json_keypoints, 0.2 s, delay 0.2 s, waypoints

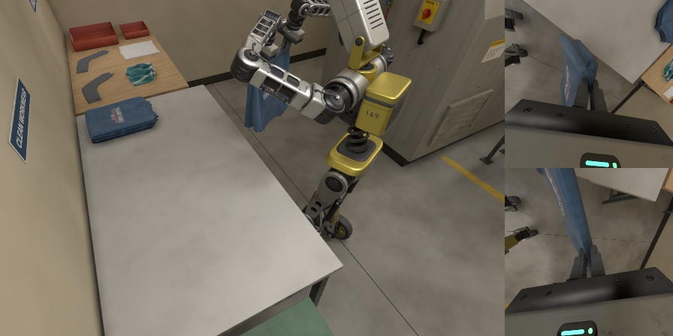R 446 -101 407, 31 -1 -95, 95 -1 31, 9. L 447 96 406, 31 0 -95, 95 0 31, 7. Base. Camera -278 1006 973, 45 -54 -71, -77 -63 -1
{"right": {"points": [409.6, -100.5, 521.2, 432.9, -101.0, 402.6, 460.0, -101.3, 411.4]}, "left": {"points": [409.7, 95.4, 520.3, 459.7, 95.5, 410.4, 434.2, 95.7, 402.1]}, "base": [0.0, 0.0, 0.000]}

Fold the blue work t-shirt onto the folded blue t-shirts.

{"right": {"points": [408.9, -100.7, 521.0, 432.6, -101.3, 402.6, 458.9, -101.3, 411.1]}, "left": {"points": [409.5, 96.7, 521.2, 458.1, 96.4, 410.8, 434.7, 96.4, 403.3]}, "base": [0.0, 0.0, -0.217]}
